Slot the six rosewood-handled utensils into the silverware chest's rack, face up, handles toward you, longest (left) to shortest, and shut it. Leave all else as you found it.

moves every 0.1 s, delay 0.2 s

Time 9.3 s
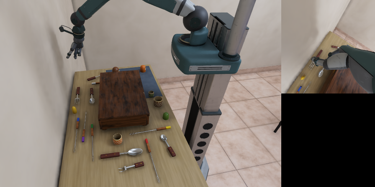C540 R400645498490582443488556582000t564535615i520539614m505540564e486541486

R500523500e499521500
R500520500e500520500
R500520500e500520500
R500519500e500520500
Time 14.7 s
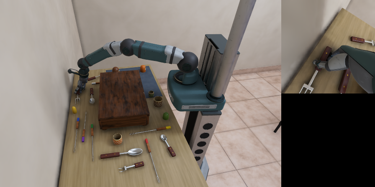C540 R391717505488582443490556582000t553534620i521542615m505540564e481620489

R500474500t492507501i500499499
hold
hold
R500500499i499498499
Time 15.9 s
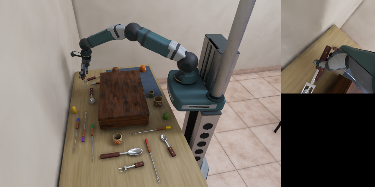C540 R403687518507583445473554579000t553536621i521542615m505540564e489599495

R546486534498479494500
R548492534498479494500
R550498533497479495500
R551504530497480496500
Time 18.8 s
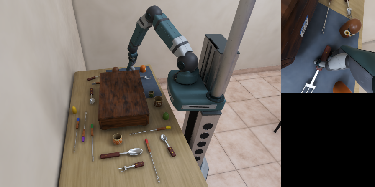C540 R489715560556582484422558525000t553534621i520541614m505540564e517586522

hold
Rt506490499i501502502
Rt505490499
Rt505489499
Rt506490498i501503503
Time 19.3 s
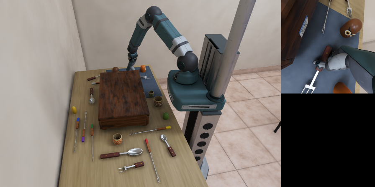C540 R489716560556582484422558525000t556531620i520540614m505540564e517586523

R502501499t507496497i501505503
Rt507500497i502506504
Rt507503497
Rt507504497i501506504
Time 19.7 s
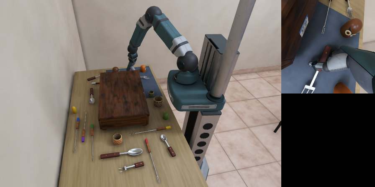C540 R489716559556582485422558525005t564520618i520540615m505540564e517586523

Rt507503496i501506503
Rt507503495
Rt506502496i501505502
Ri501504502
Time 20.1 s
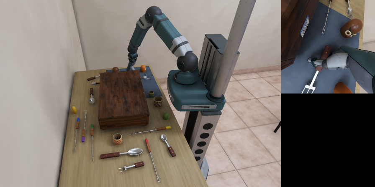C540 R489716559555582485422557525001t572525614i521541616m505540564e517586522

R501500501
R500487503i502505503
R497472505500499500500
R486463502500492500500t496503502i500501500
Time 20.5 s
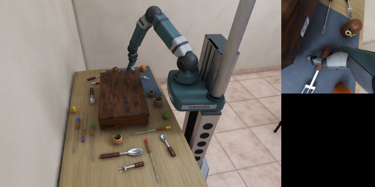C540 R489716559556582485422558525000t577526610i521543617m505540564e517586522

R474462495500484499500t492506503i499498499
R460467488500476499500t491507504
R451471483500471499500t492506503i499498500
R447474478500470499500
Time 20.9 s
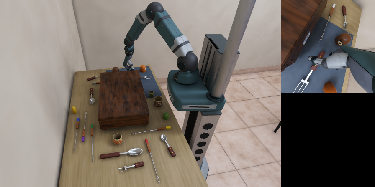C540 R482700559558582494419558512000t572530613i521544617m505540564e518579517

R447475475501471500500
R448477473501472500500t499501500
R448479470500473500500t499501500
R449483468500475499500
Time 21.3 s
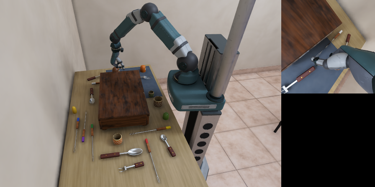C540 R459689551555581520422558477000t566534615i521543618m505540564e510578508

R450485465500476500500
R452488463501476500500
R454492460501476501500
R456497457501476501500
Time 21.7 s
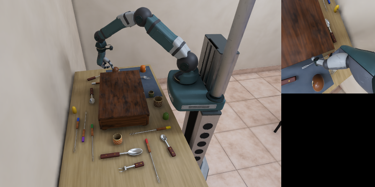C540 R436682538544581540436559450000t565535615i521543618m505540564e501582499

R459502455501476501500
R463510453501475501500
R468517452501473501500
R475526452501471501500
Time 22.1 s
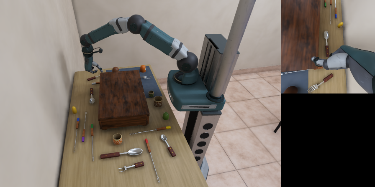C540 R417681520526580554458559431000t565535615i521543618m505540564e493589490

R481533455502471502500
R488535462502473502500
R495533470502477502500
R499524480501484501500
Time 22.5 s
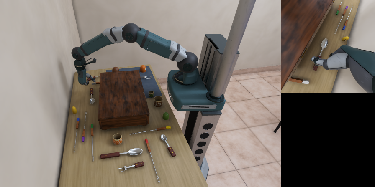C540 R406693500500579561488560421000t565535615i521543618m505540564e486596480

R500514489501491501500
R500506495500496501500
hold
R500499500500500500500
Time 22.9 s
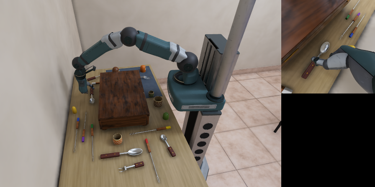C540 R405702493486578561504562421000t565535615i521543618m505540564e484599475

hold
R500502503t501498500
R499512512500502500500
R497522522500504500500
R497527522500504500500
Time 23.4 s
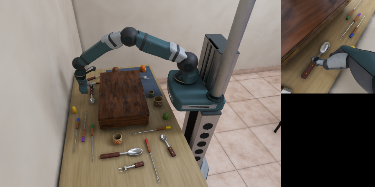C540 R405702493486578560504562421000t565535615i521543618m505540564e484600475

R498525516t501499500
R499521508500501500500
R500517502
R500510500t501499500
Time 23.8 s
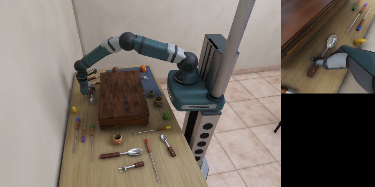C540 R404712501489578561501562421000t566533615i521543618m505540564e481608479

hold
R500502501i500506503
Rt501499500
R500502501t491496504
